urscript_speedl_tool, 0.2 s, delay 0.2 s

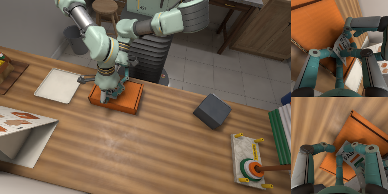R -100 556 305, -3 99 -15, 22 16 96, 24, tips 0 -20 132, 17 10 132, -17 10 132. L -83 556 371, -19 64 -74, -16 -77 -62, 0, tips 0 10 132, 6 -3 131, -6 -3 131. Base. Camera 633, 9 87 49, 99 -11 0

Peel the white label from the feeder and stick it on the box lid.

speedl(in_tool([-0.001, 0.000, 0.019, 0.00, 0.00, 0.00]), a=5) # right
rq_move(211) # right
set_thumb([0.000, 0.000, 0.000]) # right
set_index([0.000, 0.000, 0.000]) # right
set_middle([0.000, 0.000, 0.000]) # right
speedl(in_tool([0.000, 0.000, 0.000, 0.00, 0.00, 0.00]), a=5) # left
rq_move(255) # left
set_thumb([0.000, 0.000, 0.000]) # left
set_index([0.000, 0.000, 0.000]) # left
set_middle([0.000, 0.000, 0.000]) # left
set_base([0.000, 0.000, 0.00])
